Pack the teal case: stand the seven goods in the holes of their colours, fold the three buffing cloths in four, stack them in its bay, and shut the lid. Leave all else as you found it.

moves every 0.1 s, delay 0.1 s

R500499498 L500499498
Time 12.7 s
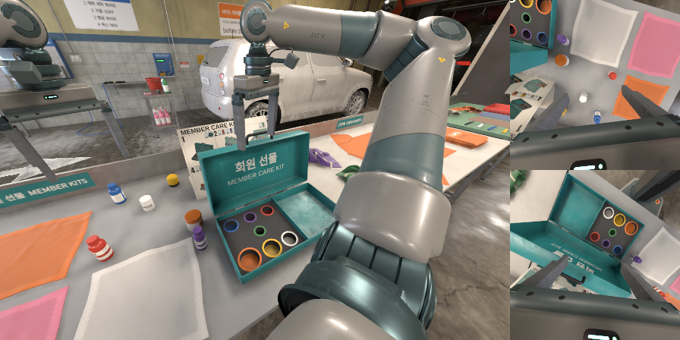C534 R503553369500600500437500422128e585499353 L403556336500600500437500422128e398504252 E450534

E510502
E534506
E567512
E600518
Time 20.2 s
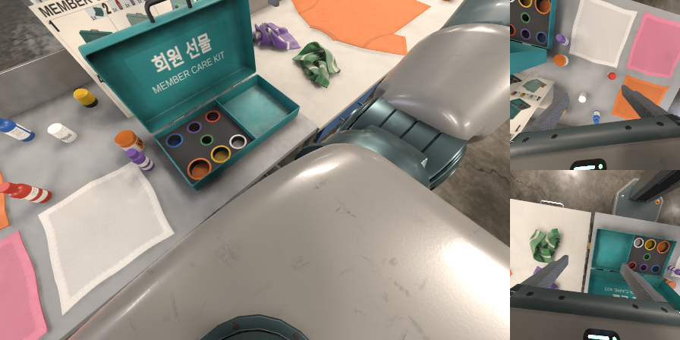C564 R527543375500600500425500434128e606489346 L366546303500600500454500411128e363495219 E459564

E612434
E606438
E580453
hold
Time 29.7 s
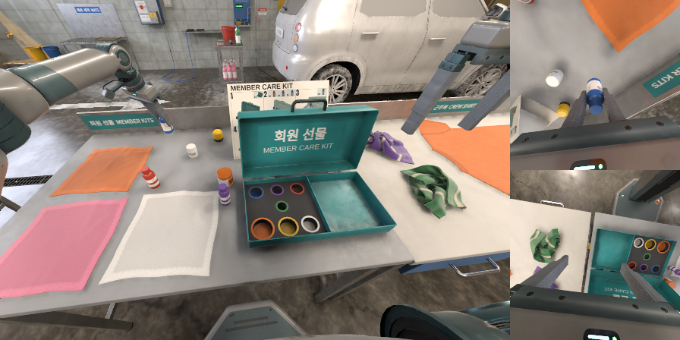C545 R600549333500600500401500487128e649495265 L406592414514595528411499546038e380534311 E493545

L532490440499496499500
L533493439499497499500
L533494439499497499500
L533494439499497499500e482489478
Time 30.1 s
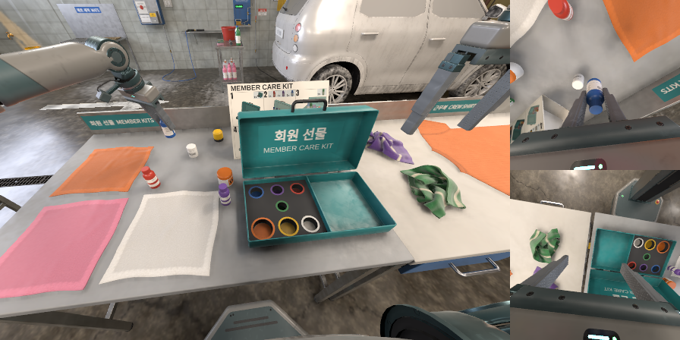C544 R600549333500600500401500487128e650495265 L416588396512595529409499541038e369529301 E493545

L533494439499496499500e486489481
L533493439499496500500e489487483
L533494439499496500500e492488486
L533494440499497500500e494488488
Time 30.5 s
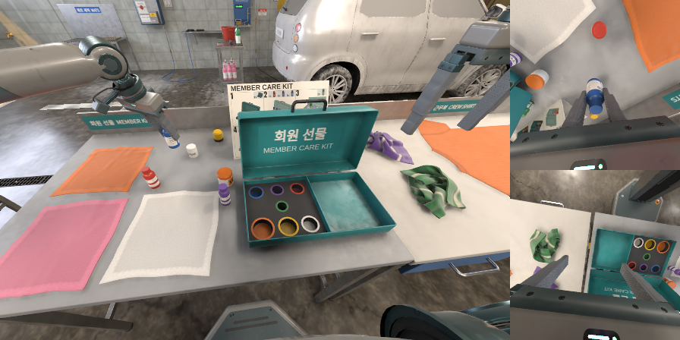C544 R600549333500600500401500487128e650495265 L429585374511595530407499537038e363524292 E493545

L534494440499497499500e498487491
L535495441499496499500
L538495443499496499500
L545496452499496500500
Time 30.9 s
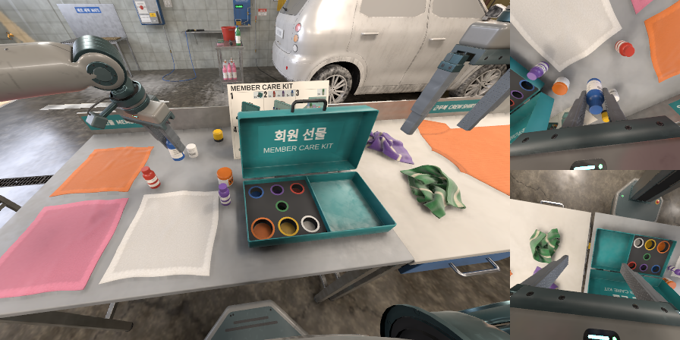C544 R600549333500600500401500487128e649495265 L439584358510595530406499533038e362520289 E493545

L554498463499497500500
L561500476499497500500e543479535
L565502485499497499500e551479538
L567502490499497499500
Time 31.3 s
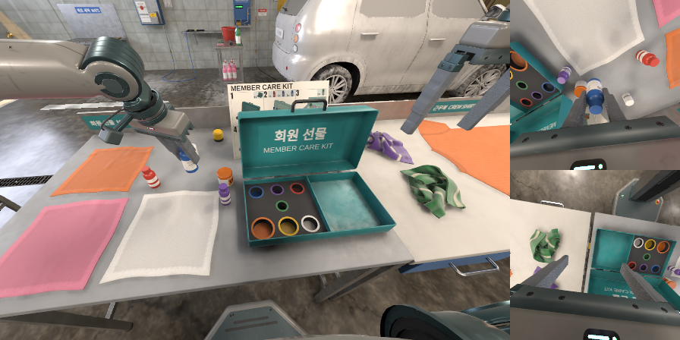C544 R600549333500600500401500487128e649495265 L458583344508595530404499529038e374513299 E493545

L567502492500497499500
L567502492500497499500
L566503493500497499500
L565509494e566494530
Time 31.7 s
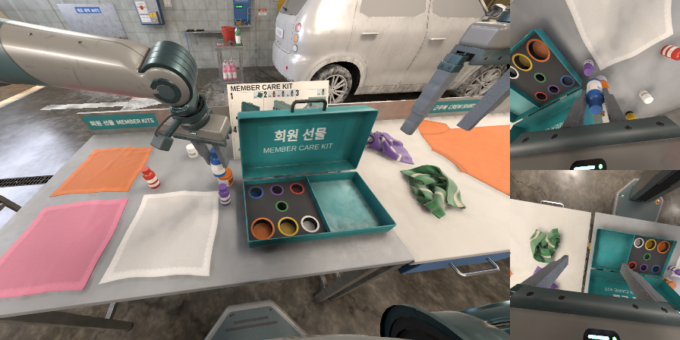C544 R600549333500600500401500487128e649495265 L480584342507595530403500525038e394508311 E493545

L561516496501498500500
L547528499501498500500
L532536501
L517535503
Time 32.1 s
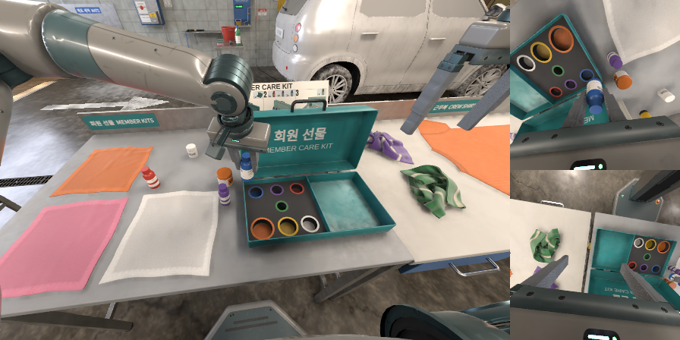C544 R600549333500600500401500487128e649495265 L499591342506595530403499522038e413509320 E493545

L508528503
L503516501
hold
hold
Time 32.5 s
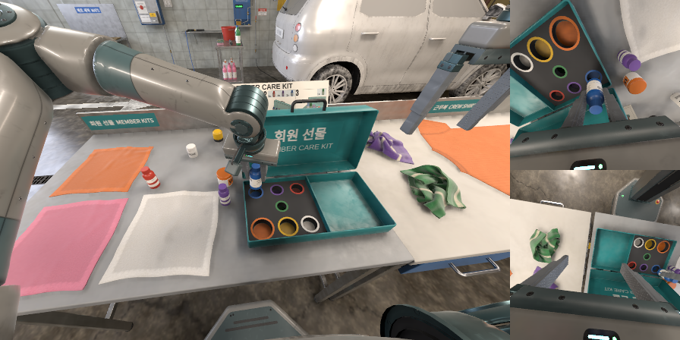C544 R600549333500600500401500487128e649495265 L502599343507595530402500522038e416513322 E493545

L499500499
hold
hold
hold
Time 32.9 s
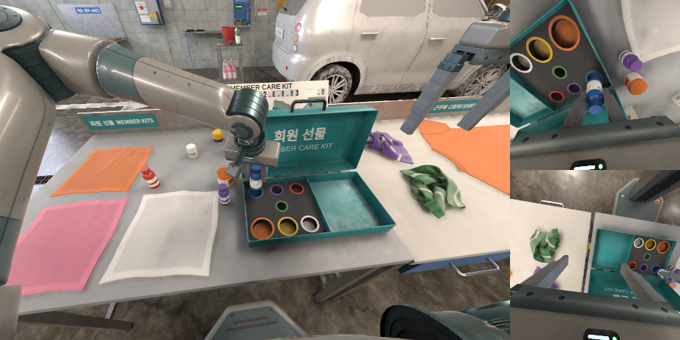C544 R600549333500600500401500487128e649495265 L502600343507595530403500522038e416514323 E493545

L499506499
L499513499
L499519499
L499519500
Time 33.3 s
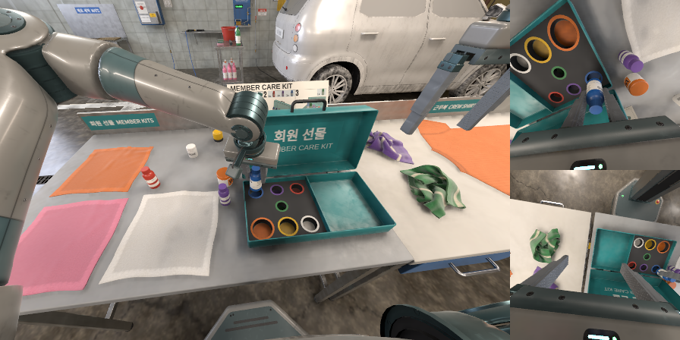C544 R600549333500600500401500487128e649495265 L502602343507595530402500522038e416515323 E493545

L499516500
L500514499e503509504
L500512499e503506503
L500511498
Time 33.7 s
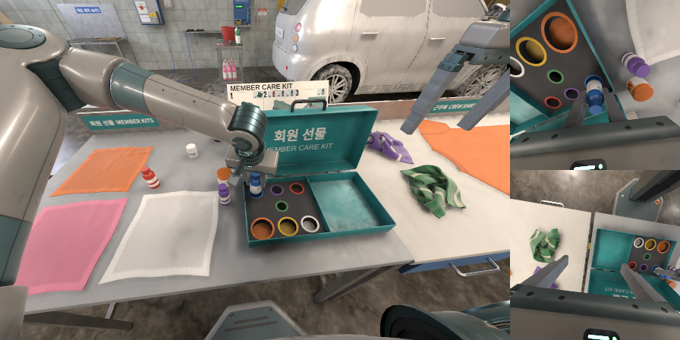C544 R600549333500600500401500487128e649495265 L502608343507595530402500522038e416519325 E493545

L499511499
L499510499
L499507499
hold
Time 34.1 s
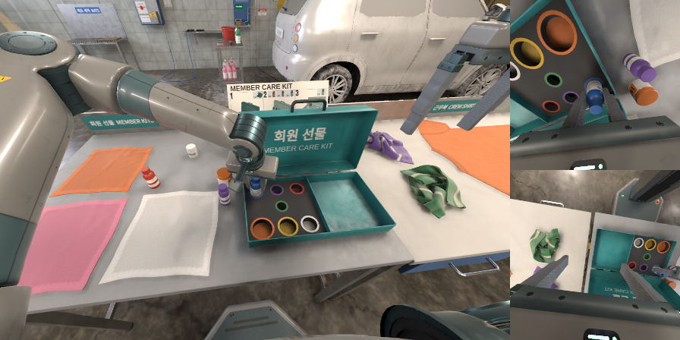C544 R600549333500600500401500487128e649495265 L502612343507595530402500522038e417521326 E493545

hold
hold
L499499499500500500510
L499499499500500500509
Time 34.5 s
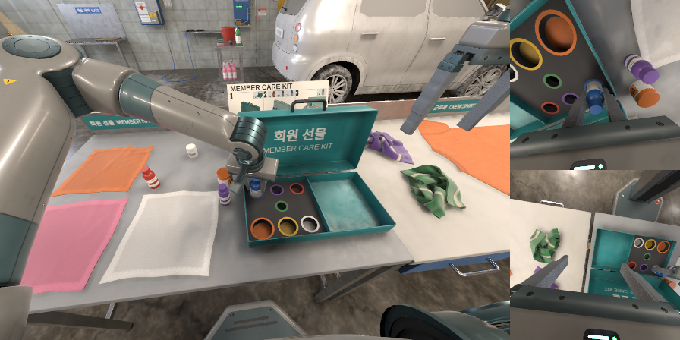C544 R600549333500600500401500487128e649495265 L502613343507595530403500522043e417522326 E493545

hold
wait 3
L499491499
L499481499
L499466499
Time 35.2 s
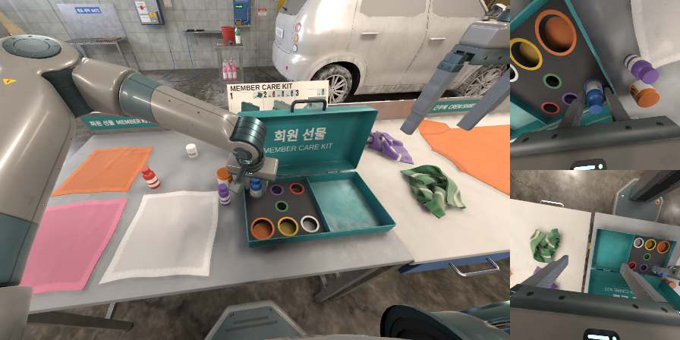C544 R600549333500600500401500487128e649495265 L502612343507595530403500522047e417521325 E493545

L498456498
L490449498e485471485
L479449496e474470480
L462459495e459478477
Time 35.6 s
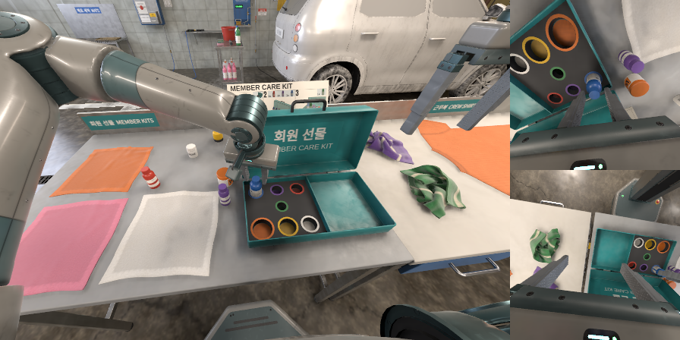C544 R600549333500600500401500487128e649495265 L501598343507595530403500522047e413512321 E493545

L449472493e448488475
L440483492e442497473
L437488493e438502470
L436491495e438506467
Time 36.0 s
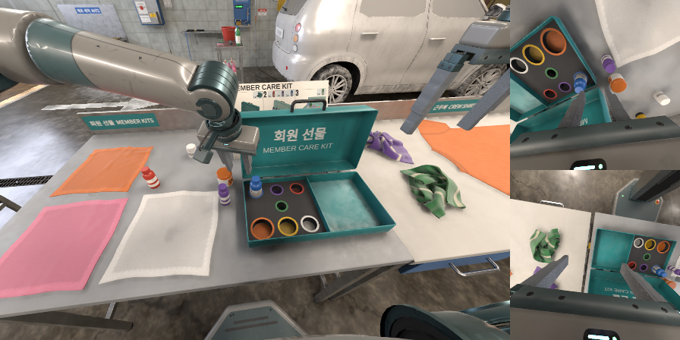C544 R600549333500600500401500487128e649495265 L487589342507595530403500522047e400508314 E493545

L436493497e440509465
L436496502e441512463
L436498507
L435500511
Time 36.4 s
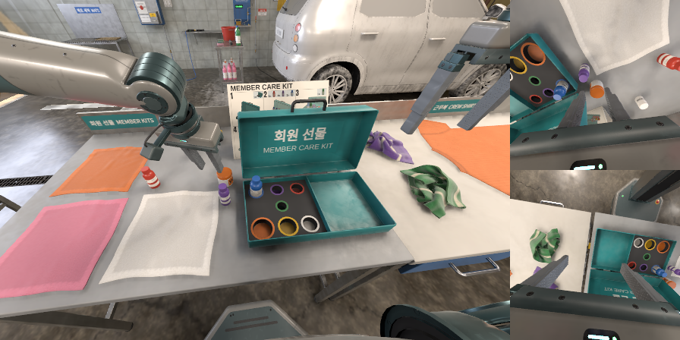C544 R600549333500600500401500487128e649495265 L467587341507595530403500522047e379511302 E493545

L435501513
L436501514
L437501514e461519462
L437500514e466518463
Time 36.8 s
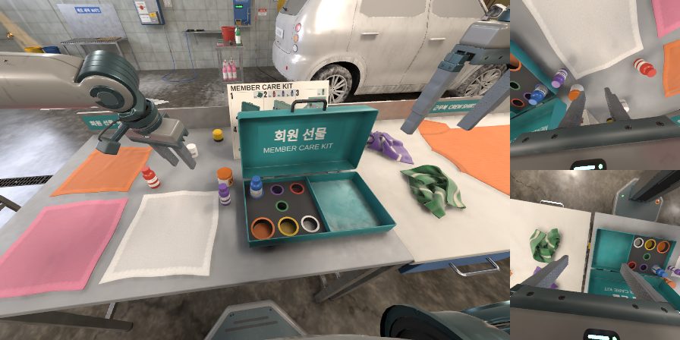C544 R600549333500600500401500487128e649495265 L446587345507595530403500522047e363518290 E493545

L437501513e468519463
L436502513e473519466
L438505514e477517469
L446513514
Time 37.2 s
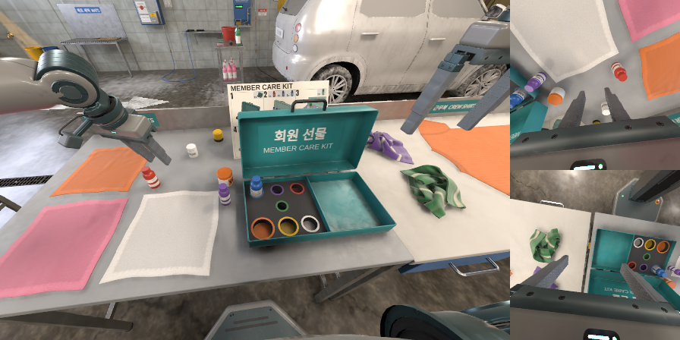C544 R600549333500600500401500487128e649495265 L422588350507595530403500523047e351525274 E493545

L457520513
L472523510
L483520507
L492513503
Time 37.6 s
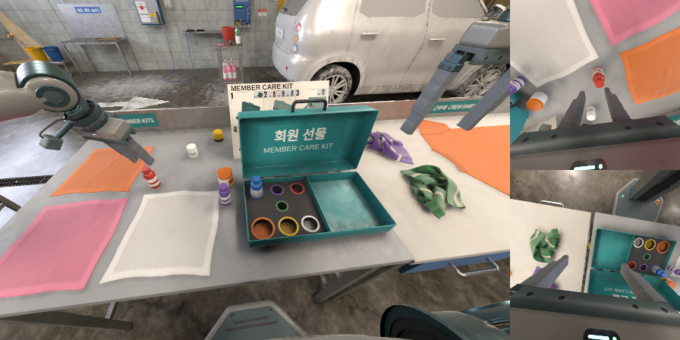C544 R600549333500600500401500487128e650495265 L409593354507595530403500522047e348530270 E493545

hold
hold
hold
L500506499500500500511
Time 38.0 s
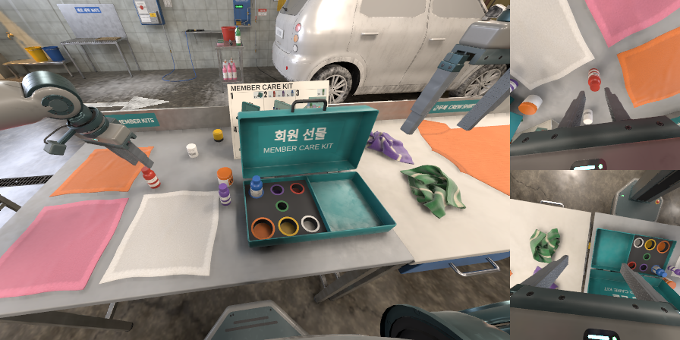C544 R600549333500600500401500487128e650495265 L407597355507595530403500522047e347532270 E493545

L500513499
L500523499
L500529499
L499533499
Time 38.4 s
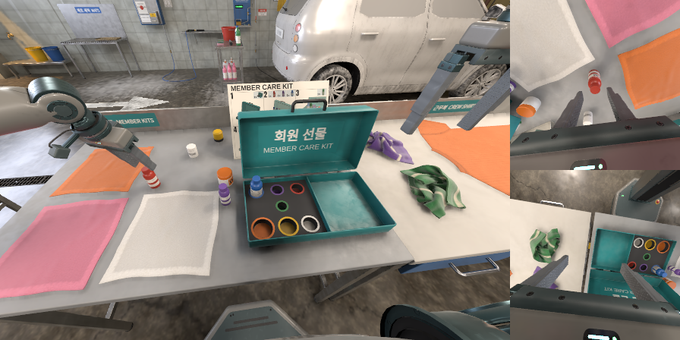C544 R600549333500600500401500487128e649495265 L407602355507595530403500522058e347534271 E493545

L500533499e499512503
L499527499e500509503
L500520499
L500511499
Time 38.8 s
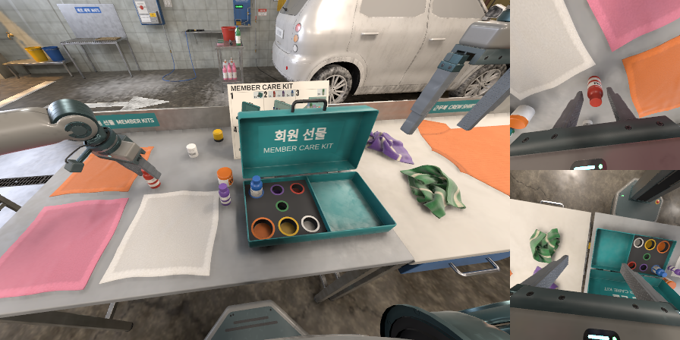C544 R600549333500600500401500487128e650495265 L407611355507595530403500522058e347537271 E493545

hold
hold
hold
L500499499500500500496
hold
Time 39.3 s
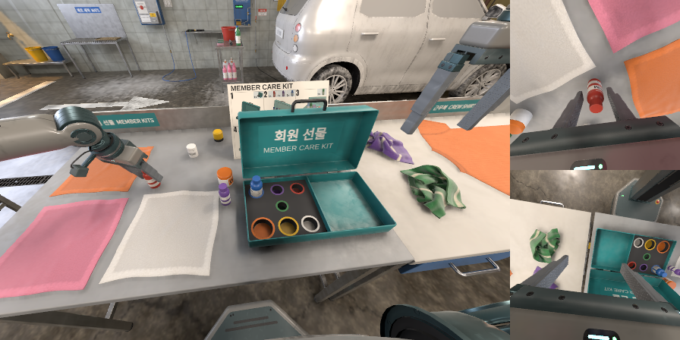C544 R600549333500600500401500487128e649495265 L407614355507595530403500522058e347538271 E493545

hold
L500499499500500500496
hold
L500499499500500500496
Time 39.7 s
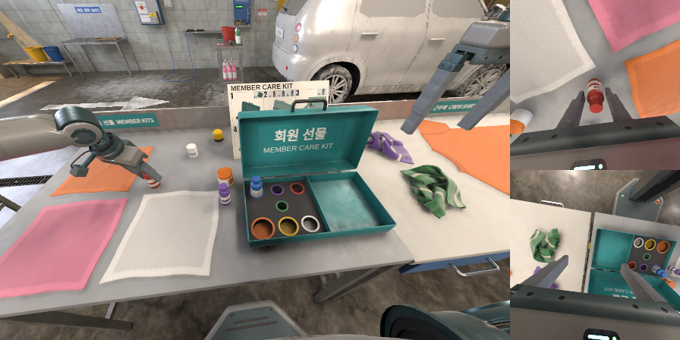C544 R600549333500600500401500487128e649495265 L407614355507595530403500522050e347538271 E493545

hold
L500499499501500500496
hold
L500500499500500500496
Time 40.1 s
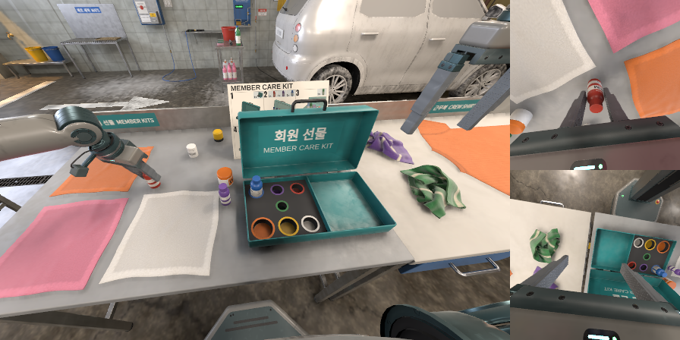C544 R600549333500600500401500487128e649495265 L407614355507595530403500522042e347538271 E493545

hold
L500499499500500500496
L500499499
L500499499500500500496
